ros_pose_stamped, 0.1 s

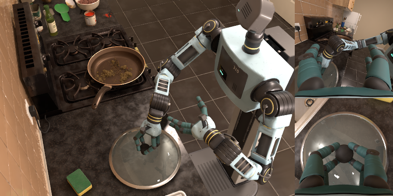R 535 87 72, 42 33 -85, 61 -79 -1, 18, tips 19 -17 130, 19 18 130, -19 10 127, -19 -10 127. L 388 133 307, 20 -97 -13, -95 -22 21, 112, tips 19 66 131, 19 -66 131, -19 -66 131, -19 66 131. Camera 761 756 1184, -23 -63 -75, -94 35 -1
right_pose: {position: {x: 0.5353, y: 0.0866, z: 0.0720}, orientation: {x: -0.910, y: -0.310, z: -0.261, w: 0.094}}
right_gripper: {position: 0.0179}
right_thumb: {thumb_x: 0.0187, thumb_y: -0.0165, thumb_z: 0.1295}
right_index: {index_x: 0.0186, index_y: 0.0176, index_z: 0.1302}
right_middle: {middle_x: -0.0186, middle_y: 0.0103, middle_z: 0.1270}
right_ring: {ring_x: -0.0186, ring_y: -0.0096, ring_z: 0.1271}
left_pose: {position: {x: 0.3883, y: 0.1333, z: 0.3068}, orientation: {x: 0.629, y: -0.411, z: 0.464, w: 0.469}}
left_gripper: {position: 0.1117}
left_thumb: {thumb_x: 0.0186, thumb_y: 0.0661, thumb_z: 0.1310}
left_index: {index_x: 0.0186, index_y: -0.0662, index_z: 0.1310}
left_middle: {middle_x: -0.0186, middle_y: -0.0662, middle_z: 0.1310}
left_ring: {ring_x: -0.0186, ring_y: 0.0662, ring_z: 0.1310}

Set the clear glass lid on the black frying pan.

right_pose: {position: {x: 0.5336, y: 0.0824, z: 0.1153}, orientation: {x: -0.909, y: -0.310, z: -0.263, w: 0.094}}
right_gripper: {position: 0.0030}
right_thumb: {thumb_x: 0.0180, thumb_y: -0.0029, thumb_z: 0.1242}
right_index: {index_x: 0.0186, index_y: -0.0054, index_z: 0.1192}
right_middle: {middle_x: -0.0186, middle_y: 0.0068, middle_z: 0.1257}
right_ring: {ring_x: -0.0186, ring_y: -0.0056, ring_z: 0.1260}
left_pose: {position: {x: 0.3871, y: 0.1337, z: 0.3070}, orientation: {x: 0.629, y: -0.411, z: 0.465, w: 0.468}}
